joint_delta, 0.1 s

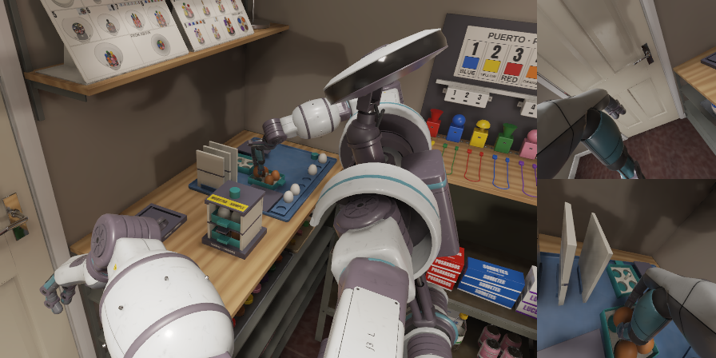R joints -39 87 41 116 39 -69 93, 550 -626 81, -1 -1 -100, 59 -81 0, 18, tips 22 32 153, 23 86 155, 9 55 79. L joints 84 94 -54 133 70 -65 45, 547 417 304, 1 0 -100, -100 -1 -1, 119, tips 22 14 152, 30 -130 154, 6 -130 154. Torso joints 472. Base. Camera 99 837 931, 23 -83 -51, -95 -29 5

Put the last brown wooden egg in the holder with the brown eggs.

R490512480491484522527485t501510498i501490498m500500500 L500501500500500501500500 B500500500
